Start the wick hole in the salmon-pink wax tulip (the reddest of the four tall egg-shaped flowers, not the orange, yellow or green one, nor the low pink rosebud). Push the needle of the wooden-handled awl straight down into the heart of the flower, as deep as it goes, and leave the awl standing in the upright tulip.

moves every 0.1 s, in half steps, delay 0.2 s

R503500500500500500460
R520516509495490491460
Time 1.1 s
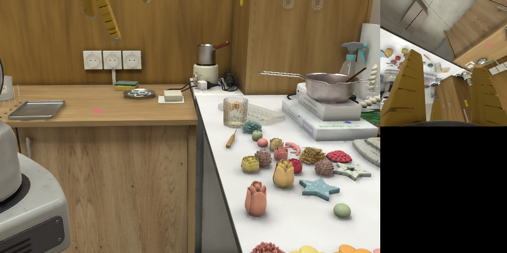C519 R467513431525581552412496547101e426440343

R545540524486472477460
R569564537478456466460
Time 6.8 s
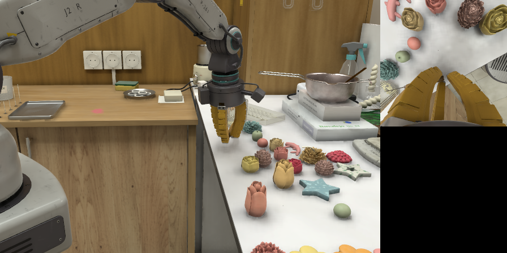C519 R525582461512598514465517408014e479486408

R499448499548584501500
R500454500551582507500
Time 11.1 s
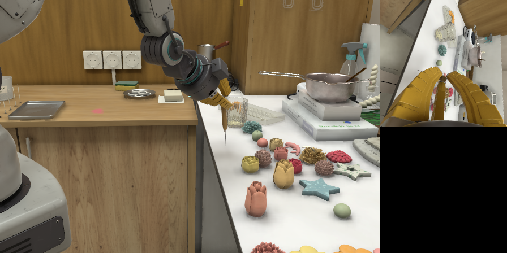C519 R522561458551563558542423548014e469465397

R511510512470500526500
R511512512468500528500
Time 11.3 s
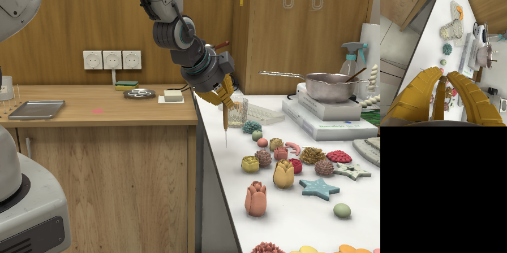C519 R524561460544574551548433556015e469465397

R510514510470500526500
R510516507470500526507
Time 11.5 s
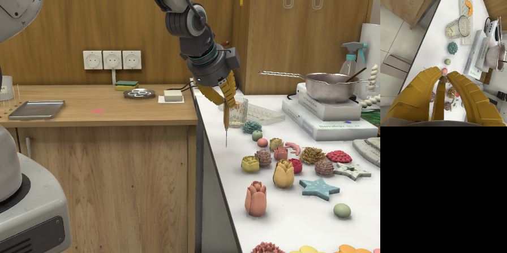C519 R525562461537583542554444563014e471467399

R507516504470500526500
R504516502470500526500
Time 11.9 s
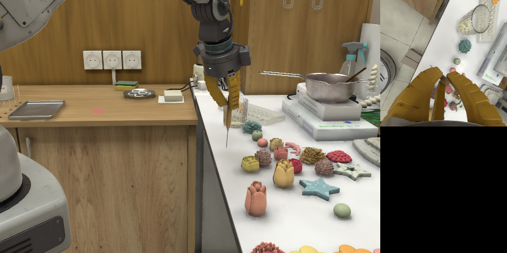C519 R527565463519596522563471572013e477479405

R492506489476500521500
R490504487481500515500
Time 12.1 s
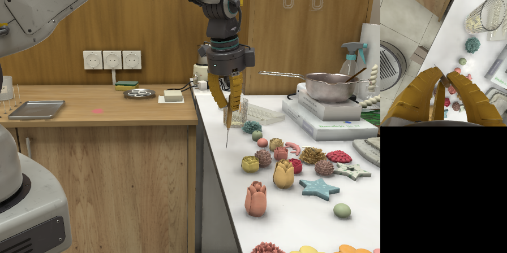C519 R526566463510599512565484574013e479486409

R492502489490500510500
R496500493496500504500
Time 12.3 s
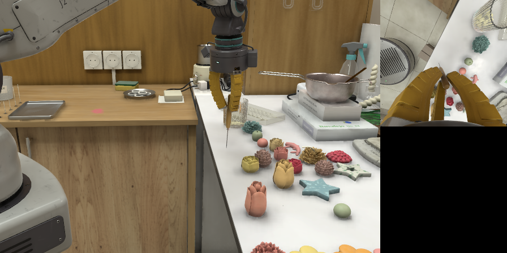C519 R525567462503600504566495575013e481492411

R499500496
hold
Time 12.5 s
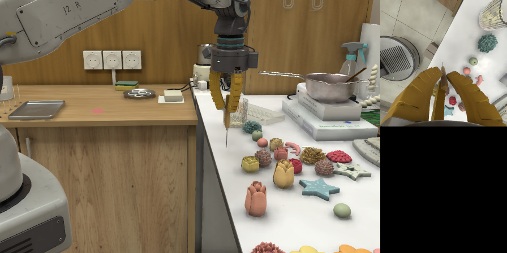C519 R525567461501600500566499575013e481493411

R500498497500500500490
hold
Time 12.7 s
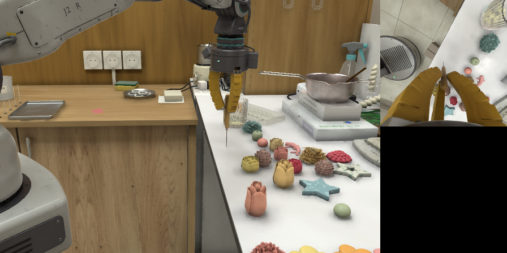C519 R525567461500600500566500575013e482493411

hold
R500500500
R500500500500500500494
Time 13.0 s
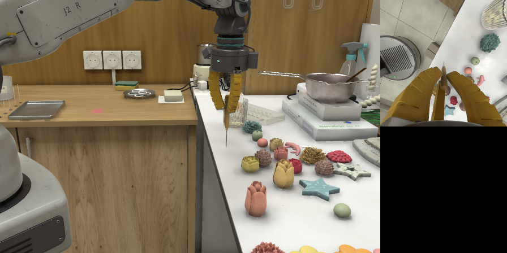C519 R525567460500600500566500575013e482493411

R500500500500500500495
hold
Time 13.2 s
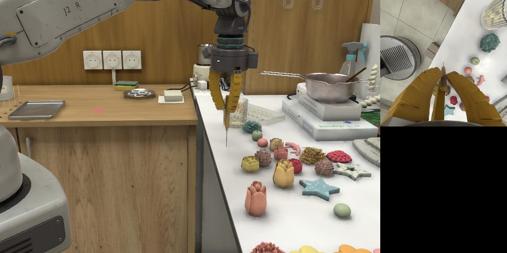C519 R525567461500600500566500575010e482493411

hold
hold
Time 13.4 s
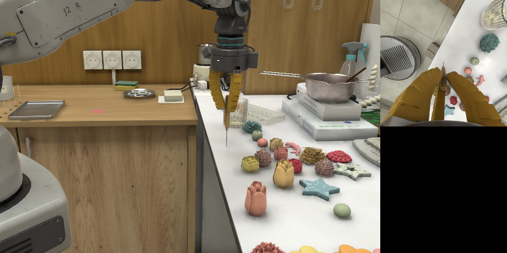C519 R525567461500600500566500575009e482493411

hold
hold
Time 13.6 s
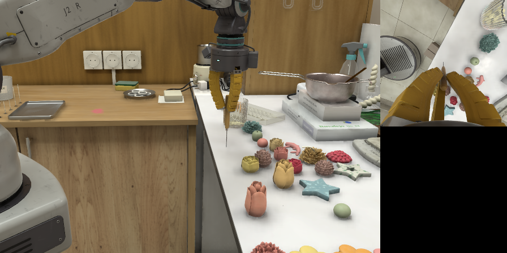C519 R525567461500600500566500575009e482493411

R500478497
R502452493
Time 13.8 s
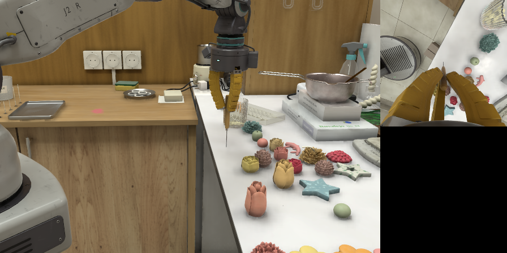C519 R525567461500600500566500575009e482493411

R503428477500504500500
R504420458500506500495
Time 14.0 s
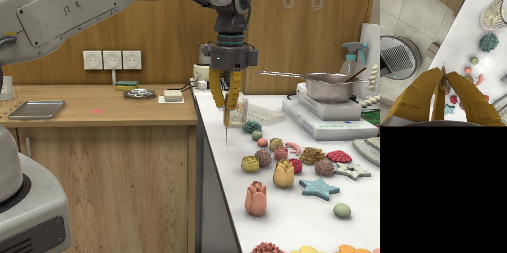C519 R525562460500600500566500575011e481491410

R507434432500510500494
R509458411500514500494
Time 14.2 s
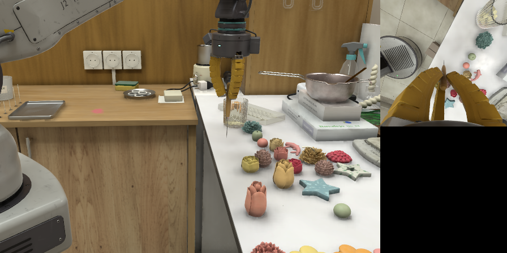C519 R525554456500600500567500574011e480485407

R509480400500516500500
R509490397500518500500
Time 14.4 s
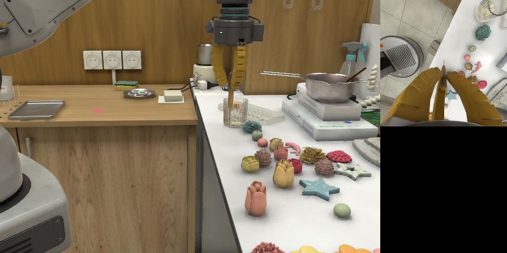C519 R526549447500600500571499570011e479476401

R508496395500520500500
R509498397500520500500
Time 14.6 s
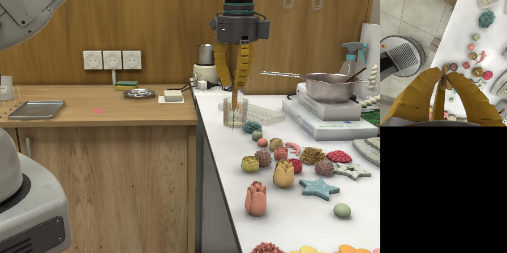C519 R527548436501600501575499566011e478469394

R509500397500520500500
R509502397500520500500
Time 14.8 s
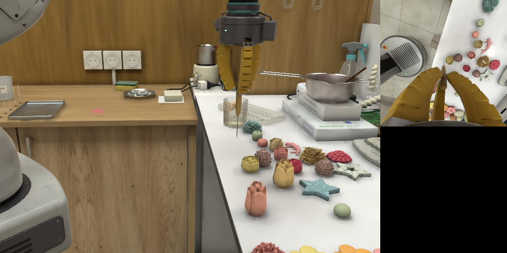C519 R527548425501600501580499560011e477464387

R509502397500522500495
R509502397500524500500
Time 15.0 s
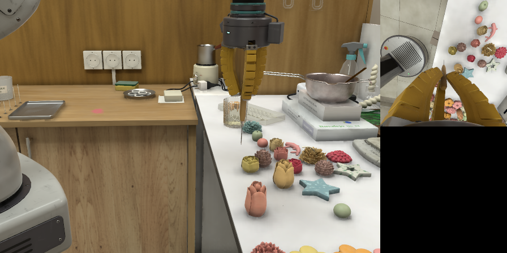C519 R528548414501600501584498554010e476460381

R509502397500524500500
R509504403500524500500
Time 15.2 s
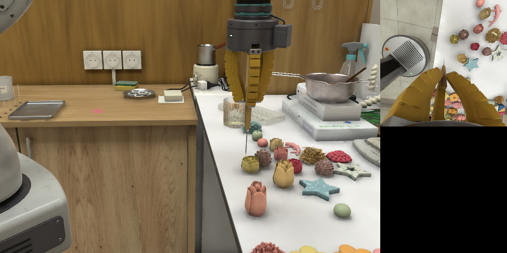C519 R529548403502600501589498546009e476457376

R507504432500518500500
R505504465500510500500
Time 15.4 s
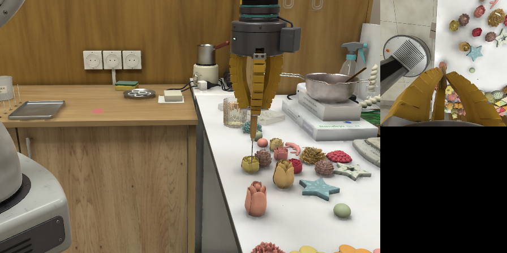C519 R530549393502600501592498538009e475455370

R502502487
hold
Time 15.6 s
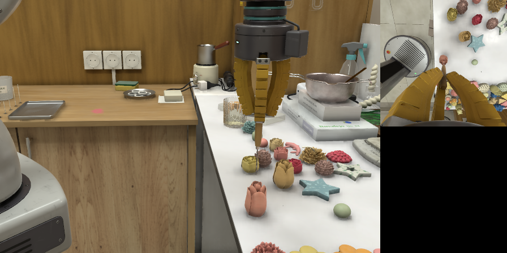C519 R531549389502600501594498534009e475455368

hold
hold
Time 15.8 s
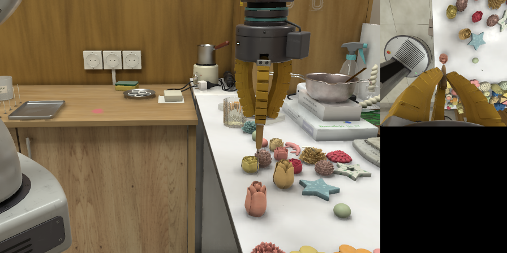C519 R531549388502600501594498534009e475455368

R503502497499500501500
R504504493498502504500
R503506492
R502506496
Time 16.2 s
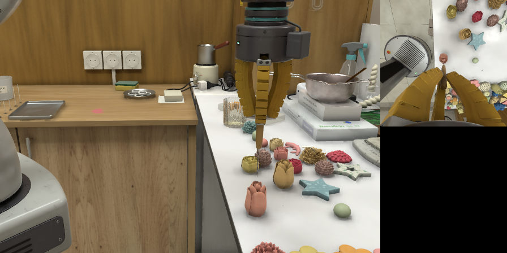C519 R531549388501600500594499534009e476456368

R500504497
hold
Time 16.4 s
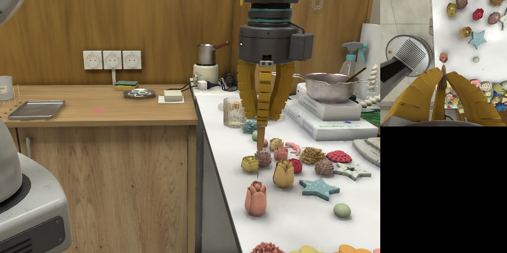C519 R531550387500600500594500533009e477456368

hold
hold
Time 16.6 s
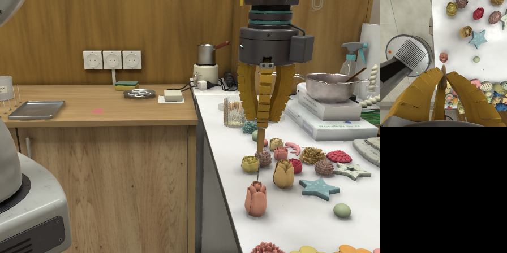C519 R531550387500600500594500533009e477456368

R501504501
R501508501
R501512501
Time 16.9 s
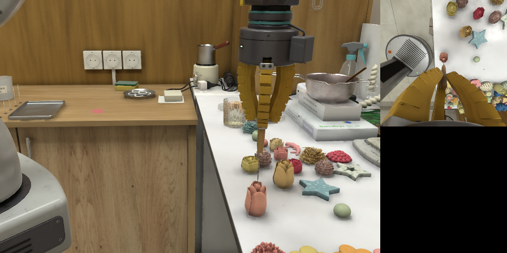C519 R531550387500600500594500533009e477456368

R500512500
R500512500
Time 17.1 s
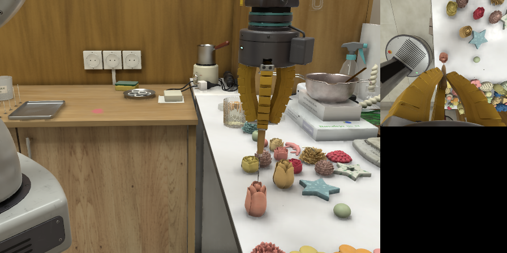C519 R531551387500600500594500533009e477456368

R500512500
R500514500
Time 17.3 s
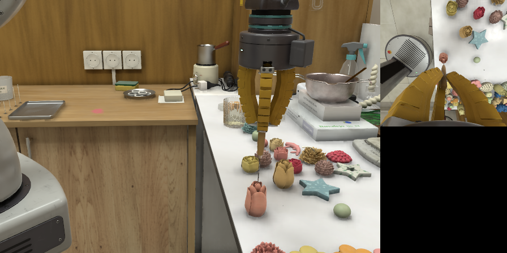C519 R531552387500600500594500533009e478457368

R500514500
R499514499
